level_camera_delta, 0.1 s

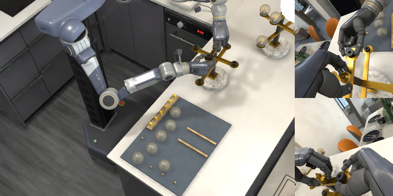R 198 1360 1232, 54 25 80, 83 0 -56, 17, tips 15 24 124, 15 69 126, 6 43 74, -10 41 66, -22 40 59. L 235 1353 1299, -1 100 1, -4 -1 100, 27, tips 16 -26 124, 24 -68 125, 6 -68 125, -10 -40 66, -22 -40 58. Base. Camera 1614, -6 80 59, 100 8 0

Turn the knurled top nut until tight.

R500499501500500500499t500500500i500500500m500500500r500500500l500500500 L498500502500448500501t500500500i500500500m500500500r500500500l500501501 B500500500
